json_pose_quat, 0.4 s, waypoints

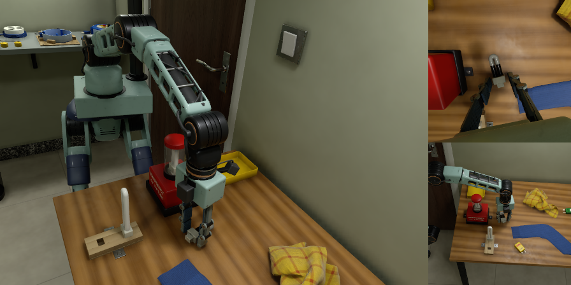R 689 138 28, 0 0 -100, 91 41 0, 46. Camera 1152 -63 597, -77 37 -53, 37 92 11
{"arm": {"position": [0.689, 0.138, 0.028], "rotation": [0.001, -0.545, -0.838, 0.001], "gripper": 0.046}}

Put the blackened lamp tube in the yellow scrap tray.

{"arm": {"position": [0.689, 0.138, 0.025], "rotation": [0.001, -0.547, -0.837, 0.002]}}
